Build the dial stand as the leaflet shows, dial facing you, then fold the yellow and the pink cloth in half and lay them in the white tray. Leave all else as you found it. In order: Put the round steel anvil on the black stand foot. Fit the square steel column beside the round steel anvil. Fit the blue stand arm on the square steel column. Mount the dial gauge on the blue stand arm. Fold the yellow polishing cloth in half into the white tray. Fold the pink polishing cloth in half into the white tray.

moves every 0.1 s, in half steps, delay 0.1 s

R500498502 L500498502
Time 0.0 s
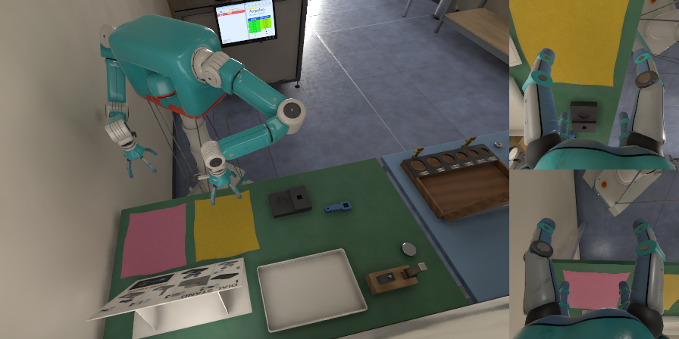C554 R356708412501600500584500446126t500427623i572500623m500572623r428500623e321678470 L452702372501600500415501553126t500573623i573500623m500427623r427500623e516641403

R500496500 L500496502
Re496502496 Le500502500
Re487502491 Le502506498
Re479502486 Le502508498
R500496502e475502482 Le504508496
Re472504480 Le504510496
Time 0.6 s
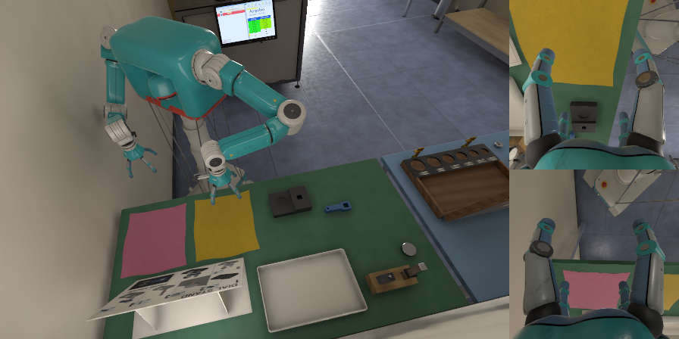C554 R356708412500600501584500446126t500427623i572500623m500572623r428500623e317679467 L452702372501600500415500553126t500573623i573500623m500427623r427500623e517642403

Re472504478 Le504514496
Re472502476 Le504514496
R498500500
hold
hold
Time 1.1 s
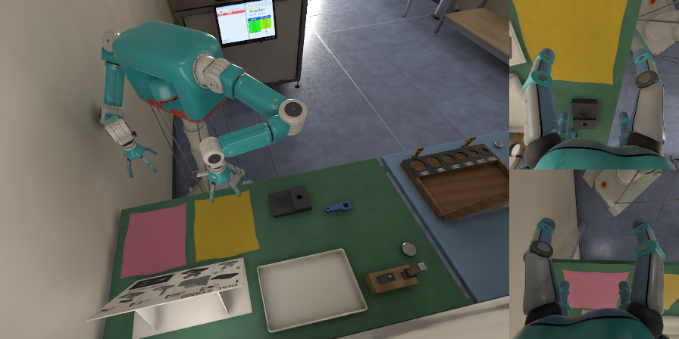C554 R356708412500600501584500446126t500427623i572500623m500572623r428500623e315679466 L452702372501600501415500553126t500573623i573500623m500427623r427500623e517643403

hold
hold
B500500499
B499500496
B497500490
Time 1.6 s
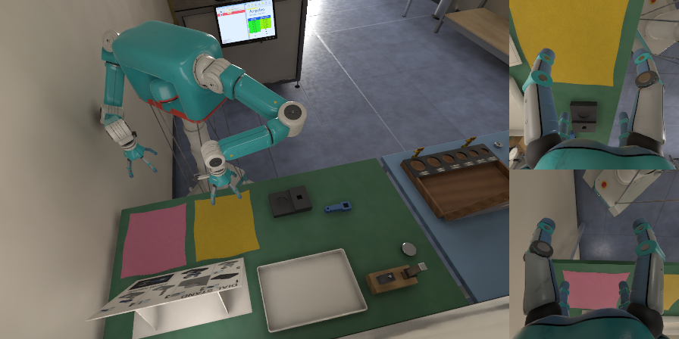C554 R356708412500600501584500446126t500427623i572500623m500572623r428500623e315679466 L452702372501600500415500553126t500573623i573500623m500427623r427500623e517643403

L500498502 B496500482
B495500476
L500498502 B493499471
B492498465
B491497459
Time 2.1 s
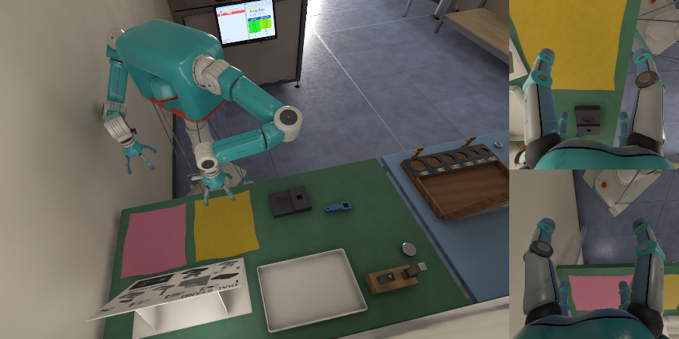C554 R352708418501600501579500439126t500427623i572500623m500572623r428500623e316679476 L444702370501600500420500560126t500573623i573500623m500427623r427500623e511643395

B490497453
R500498500 L500498500 B488496445
B487495438
R500498502 B486494431
L498498500 B484493423
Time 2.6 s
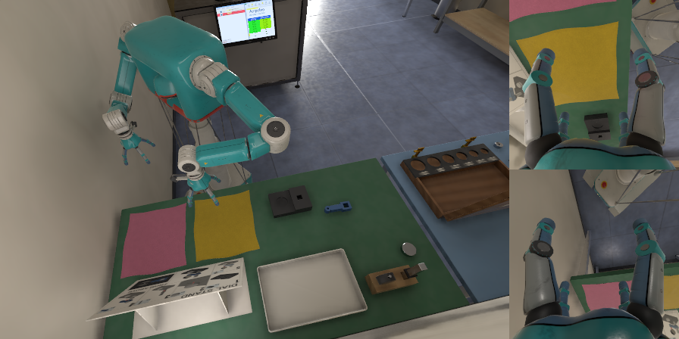C554 R346708431501600500569500427126t500427623i572500623m500572623r428500623e319679493 L429702368501600500431501572126t500573623i573500623m500427623r427500623e499643382

B483493416
B482491408
R498498502 B480490404
R498498502500502500500 B479489398
L500496500 B479488394
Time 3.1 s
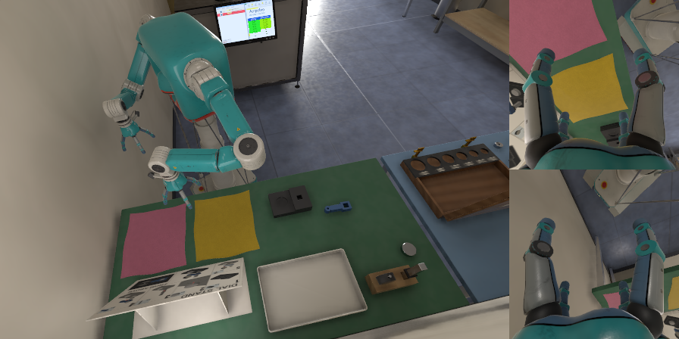C554 R340708451501600500549500413126t500427623i572500623m500572623r428500623e329679517 L405702370501600500450501587126t500573623i573500623m500427623r427500623e477643366

L498498500 B478486390
B477485386
B476483384
L502498500500502500500 B476481385
B476479385
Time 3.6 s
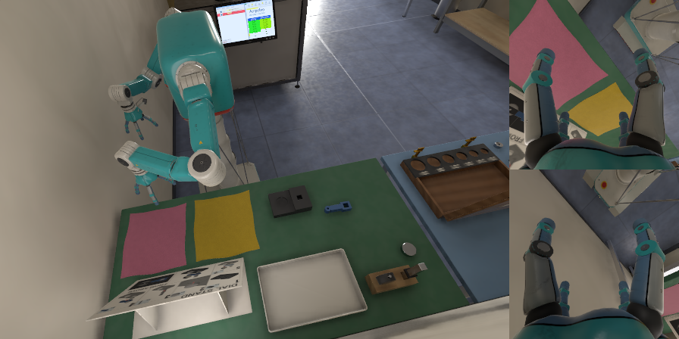C554 R338708476501600500520500402126t500427623i572500623m500572623r428500623e348679543 L376702379501600500479501598126t500573623i573500623m500427623r427500623e443644353

L500498502 B476477385
B476475385
B477473385
B479471387
B481469389
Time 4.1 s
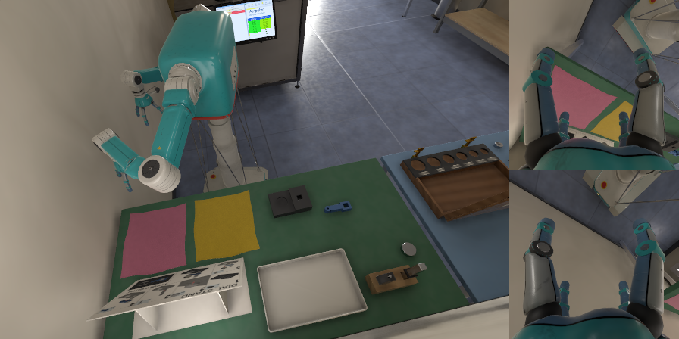C554 R345708501501600500489500401126t500427623i572500623m500572623r428500623e376680561 L352702397501600499511501599126t500573623i573500623m500427623r427500623e407644352

B483467390
B486466394
B487464396
B488464398
B489462402
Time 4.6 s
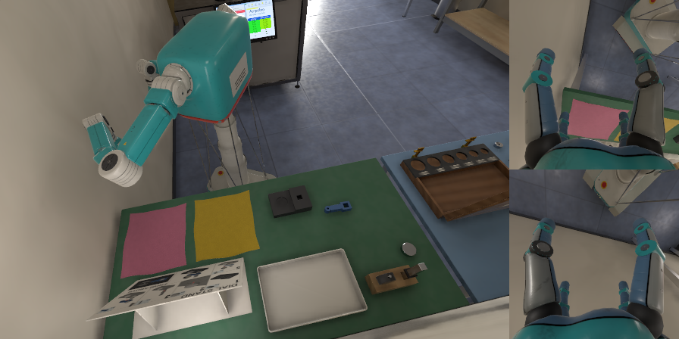C554 R357708521501600500461500408126t500427623i572500623m500572623r428500623e403679570 L334702420500600499538500593126t500573623i573500623m500427623r427500623e375644361

B489461407
B490460411
B490459416
B491458421
L502498498 B492456426
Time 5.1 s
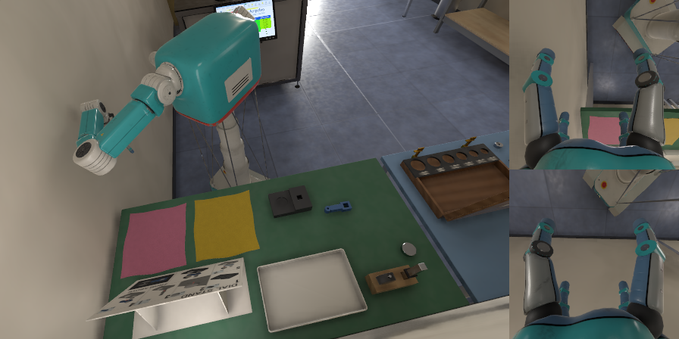C554 R368708534501600499443500418126t500427623i572500623m500572623r428500623e423679573 L324702440500600499557501582126t500573623i573500623m500427623r427500623e352644374

B493455431
B493454438
B494453448
L502496498500498500500 B495452454
R500498500500498500500 L500496500 B497451466
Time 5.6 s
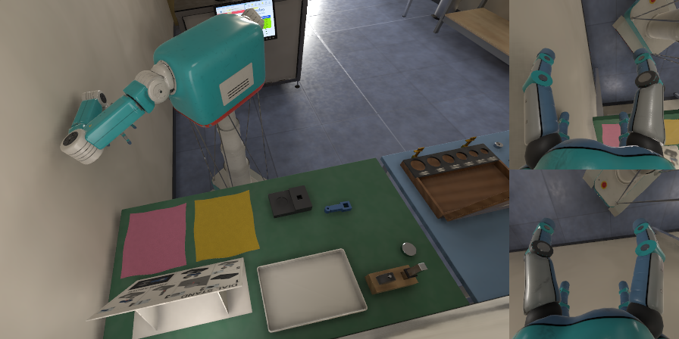C554 R376708542500600499431500427126t500427623i572500623m500572623r428500623e437680573 L319702456500600499568500573126t500573623i573500623m500427623r427500623e337643386

L500498500 B498450478
L500498498
B498449506
R502496496 B494449513
L504498494 B490450510
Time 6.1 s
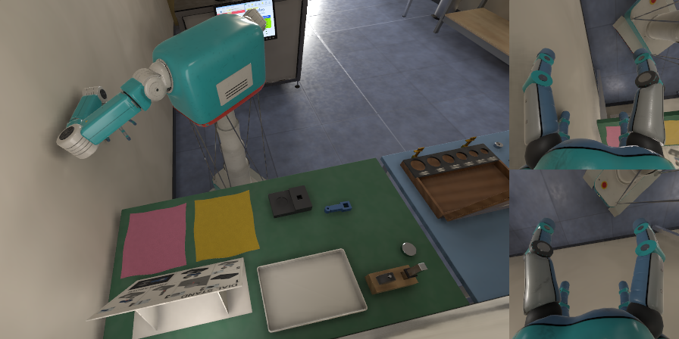C554 R376708542501600499432500426126t500427623i572500623m500572623r428500623e437679572 L320702454500600499567501574126t500573623i573500623m500428623r427500623e338643385

B487452502
B485453508
B482454515
B478455520
B475457525
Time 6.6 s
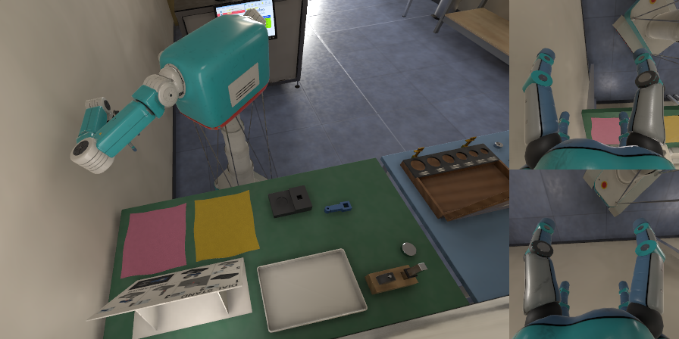C554 R378708528501600499442500419126t500427623i572500623m500572623r428500623e435679566 L333702435500600499558501582126t500573623i573500623m500428623r427500623e360643368

R502498498 L504498498 B473459531
B471460538
B469462543
R502496498 L502496500 B467464546
B465467549
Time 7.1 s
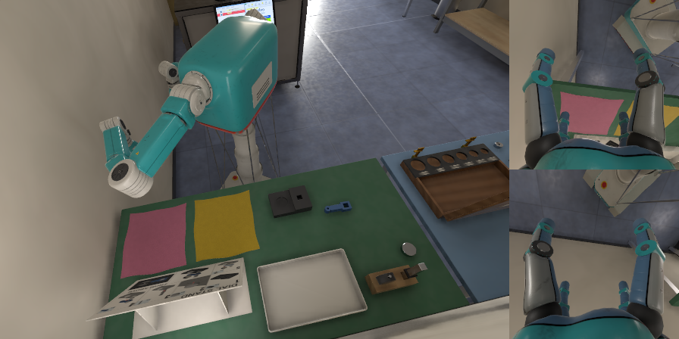C554 R386708504501600500461500408126t500427623i572500623m500572623r428500623e433679553 L363702403500600499538501592126t500573623i573500623m500428623r427500623e403643343

L500498498 B464469554
B464471558
B463474560
B463476563
B463479563
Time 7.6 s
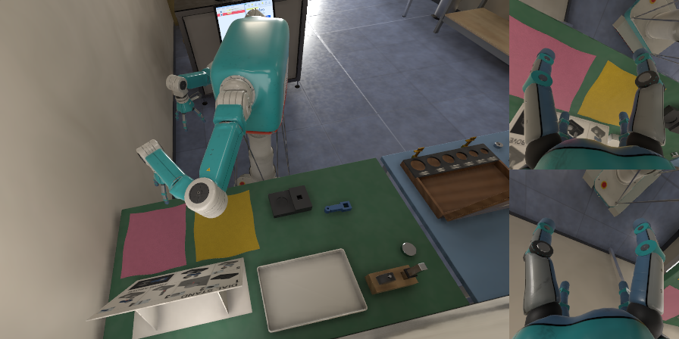C554 R404708475501600500489500401126t500427623i572500623m500572623r428500623e434679536 L410702372501600500510500599126t500573623i573500623m500428623r427500623e466643327

R500498500 B463482564
B464484563
L500498500 B465487564
B466489563
B467491561
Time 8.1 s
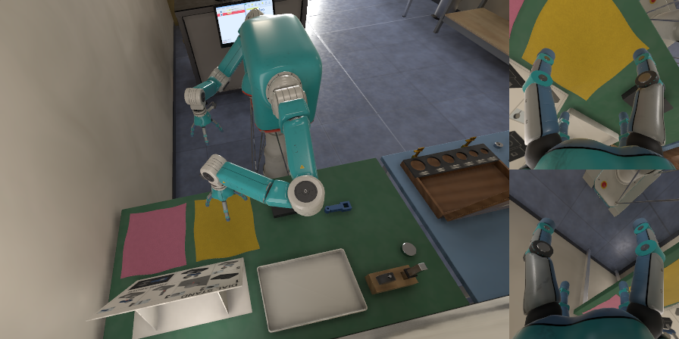C554 R429708452501600500520500402126t500427623i572500623m500572623r428500623e439679519 L466702355501600500480500598126t500573623i573500623m500428623r427500623e533643330

L500496500 B468494560
B469495559
B470497560
B472498560
B473500559
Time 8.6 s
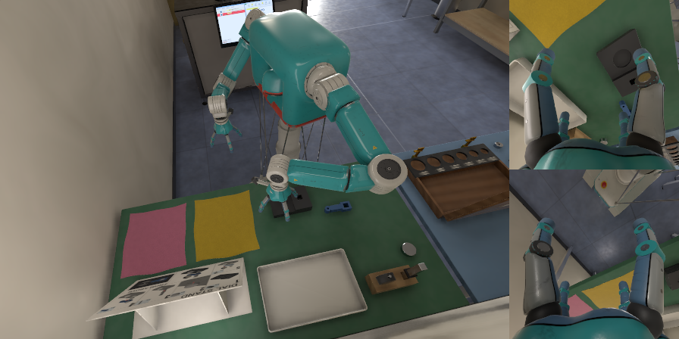C554 R453708440501600500542500409126t500427623i572500623m500572623r428500623e447679508 L513702355501600500457500590126t500573623i573500623m500428623r427500623e584643346

B475501558
R500498500 B477502555
B480503553
B482504549
B485505543
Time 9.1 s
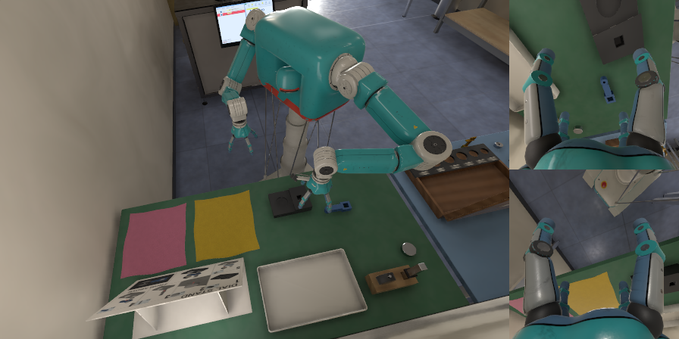C554 R471708435501600500557500418126t500427623i572500623m500572623r428500623e454679500 L544702361501600500442500582126t500573623i573500623m500428623r427500623e616643364

B488505538
B491506531
B494507524
L498498500 B497507516
R498498502 L496498500
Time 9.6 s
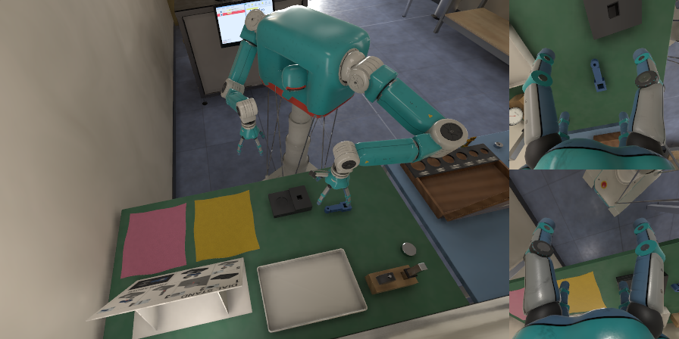C554 R479708433501600500563500422126t500427623i572500623m500572623r428500623e457679497 L557702365501600500436501577126t500573623i573500623m500428623r427500623e628643373

hold
hold
hold
hold
hold
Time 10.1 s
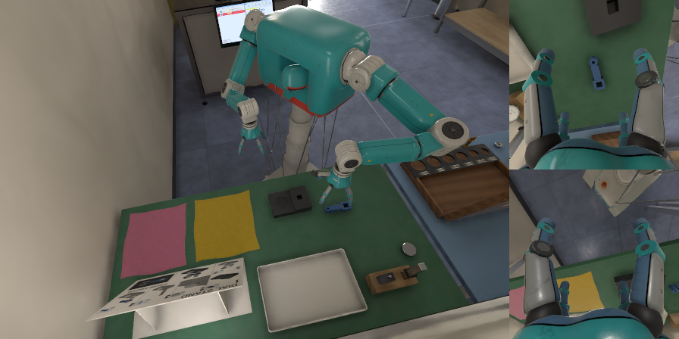C554 R479708433501600500564500423126t500427623i572500623m500572623r428500623e457679497 L558702365501600500436501577126t500573623i573500623m500428623r427500623e629643374

L515502491500510500500t500498500i498500500m500501500r502500500 B500500500
L533506480500520500500t500490500i490500500m500510500r510500500
L556512468500532500500t500488500i488500500m500512500r512500500
L569518455500544500500t500489500i489500500m500511500r511500500
L578522446500552500500t500492500i489500500m500510500r511500500
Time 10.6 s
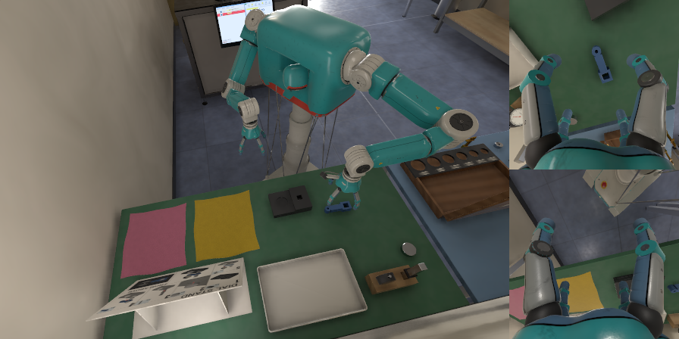C554 R479708433501600500564500423126t500427623i572500623m500572623r428500623e457679497 L569705358501600500455500589109t500561623i561500623m500439624r439500623e636636378

L584522444498554502500t500494500i489500500m500511500r511500500
L588522443498556502500t500495500i489500500m500510500r511500500
L586522441498558500500t500495500i489500500m500510500r511500500
L584524442498556500500t500494500i496500500m500504500r504500500
L586524441498556500500t500492500i496500500m500504500r504500500
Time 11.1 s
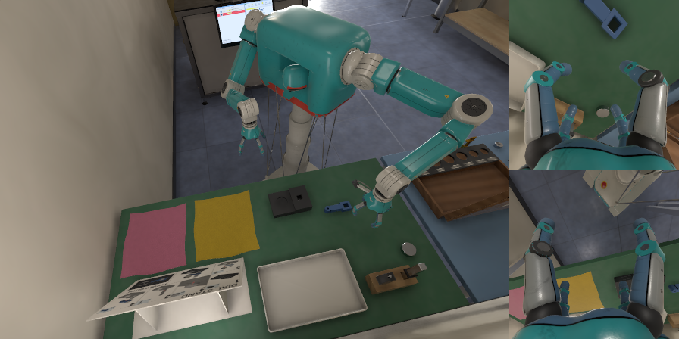C554 R479708433501600500564500423126t500427623i572500623m500572623r428500623e457679497 L592712342500600500506500600086t500552624i547500624m500452624r453500624e644631385

L588524443500556498500t500492500i497500500m500504500r503500500
L586522443500556498500i485500498m500515498r515500498
L586524443498558500500t500501500i498500500m500502500r502500500
L584526446498556500500t500494499i493500499m500507499r507500499
L580530448498552500500t500499499i506500500m500495500r494500500
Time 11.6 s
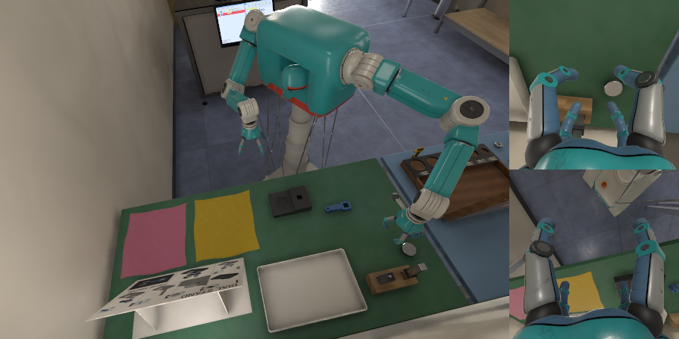C554 R479708433501600500564500423126t500427623i572500623m500572623r428500623e457679497 L616719327500600500555500583072t500545623i539500623m500460623r461500623e644636387

L571534455498548500500t500499500i504500500
L550534468498534500500
L529528482500520498500
L512516493
Li501500500
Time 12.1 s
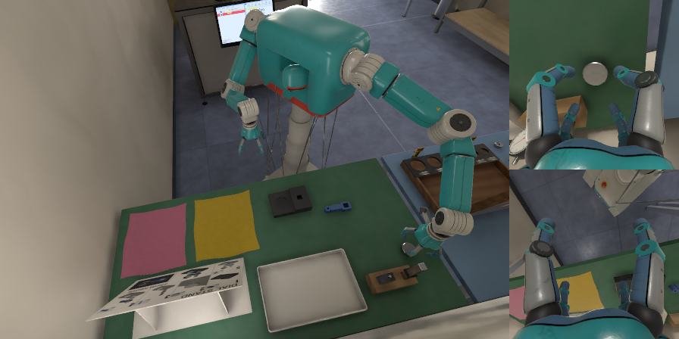C554 R479708433501600500564500423126t500427623i572500623m500572623r428500623e457679497 L628727319500600501575500566074t500544623i543500623m500457623r456500623e640645384

hold
hold
hold
hold
L502496500
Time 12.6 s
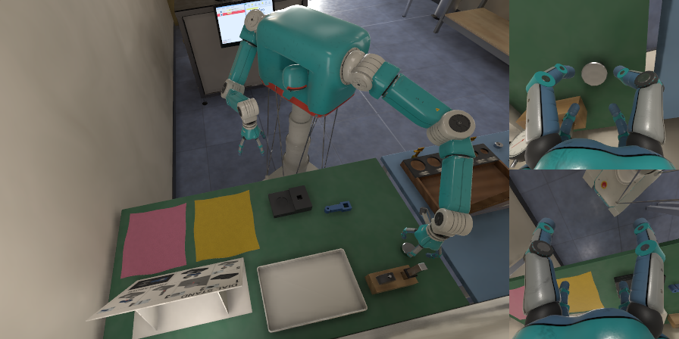C554 R479708433501600500564500423126t500427623i572500623m500572623r428500623e457679497 L628727319500600500575500566074t500544623i544500623m500457623r456500623e640645384

L502494500
hold
hold
hold
L500514504t500495499i495500500m500505500r505500500
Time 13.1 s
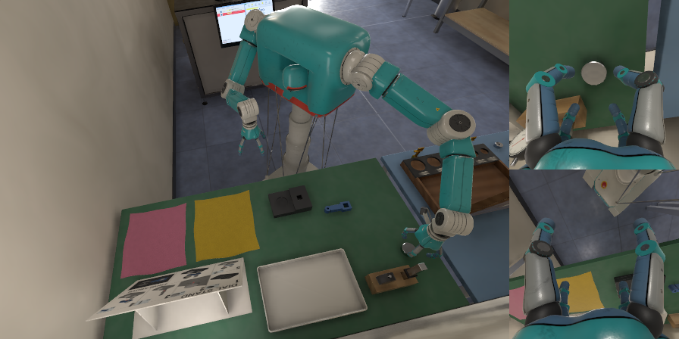C554 R479708433501600500564500423126t500427623i572500623m500572623r428500623e457679497 L628727319500600500575500566074t500544623i544500623m500457623r456500623e640645384

L502532506498502502500
L502544504t500495500i495500500m500505500
L500548502t500495500i495500500m500505500r505500500
L500544502i495500500m500505500r505500500
L500534502t500495500i495500500m500505500
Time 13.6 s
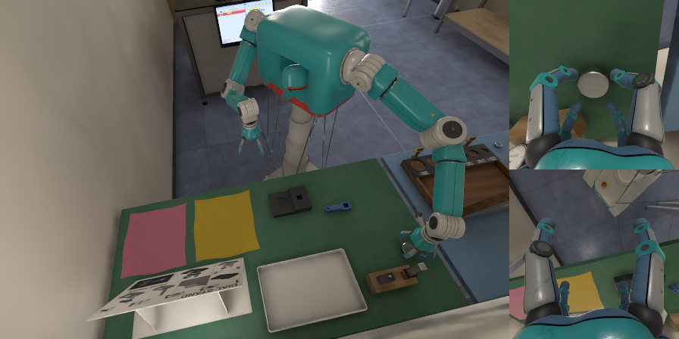C554 R479708433501600500564500423126t500427623i572500623m500572623r428500623e457679497 L628738320499600500576501565060t500537623i537500623m500463623r463500623e637653384

L502518502t500496500i495500500m500505500r504500500
Lt500496500i495500500m500505500r504500500
L500498500t500496500i495500500m500505500r504500500
Lt500496500i495500500m500505500r504500500
Lt500496500i495500500m500505500r504500500
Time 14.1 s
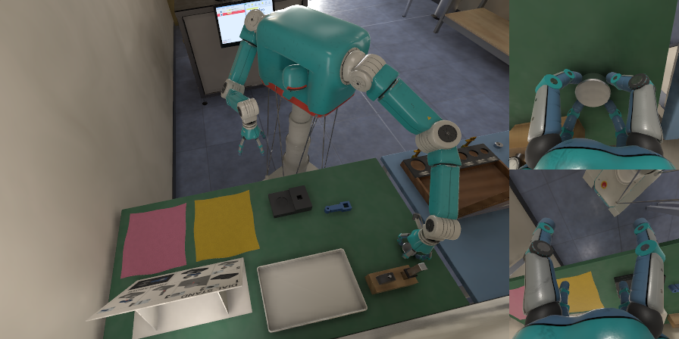C554 R479708433501600500564500423126t500427623i572500623m500572623r428500623e457679497 L628741320499600500576501565047t500530623i531500623m500470623r468500623e636655384

Lt500496500i501500500m500505500r504500500
Lt500501500i501500500m500499500r504500500
Lr504500501
Lr504500501
Lt500493498i489500497m500511497r509500497
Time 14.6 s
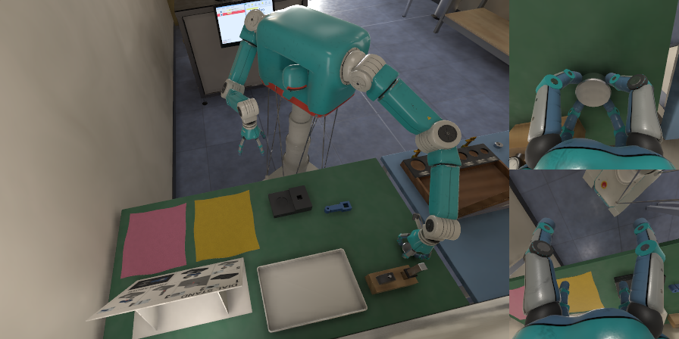C554 R479708433501600500564500423126t500427623i572500623m500572623r428500623e457679497 L628741320499600499576501565048t500531623i532500624m500470623r472500624e636655384

Lt500478491i470500486m500531486r528500485
Lt500468482i456500471m500543471r541500470
Lt500466479i454500466m500545465r543500465
Lr543500466
Lt500468480i455500467m500544466
